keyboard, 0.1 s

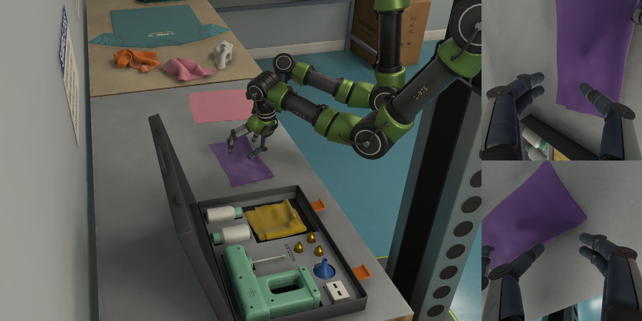R 53 830 1406, -34 94 -3, 16 9 98, 54, tips 0 -36 145, 12 35 146, -12 35 147. L 2 814 1266, -54 84 0, 82 53 20, 53, tips 0 36 145, 12 -35 146, -12 -35 146. Base. Camera 884, 0 56 83, 100 0 0

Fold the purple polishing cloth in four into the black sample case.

R> d1 s2 i1 q2 j1 L> a2 r1 w2 i1 q4
